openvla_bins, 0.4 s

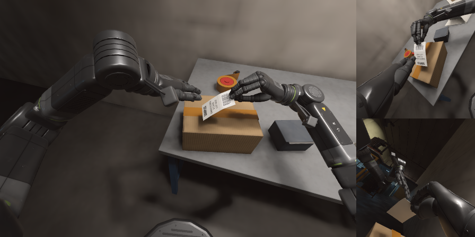R 173 -69 493, -90 23 37, -43 -61 -67, 0, tips 15 41 124, 23 52 125, 7 51 125, -11 43 56, -22 42 51. L -15 -16 451, 0 64 76, -69 55 -46, 28, tips 55 -104 74, 27 -143 97, 4 -150 106, -18 -144 98, -40 -123 85. Base. Head 5 47. Camera 605, -1 -64 -77

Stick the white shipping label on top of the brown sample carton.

136 144 147 128 128 128 0 128 128 128 128 128 128 128 128 128 128 128 128 128 128 128 134 145 151 133 133 126 74 128 128 128 128 128 128 128 128 128 128 128 128 128 128 128 128 128 128 128 128
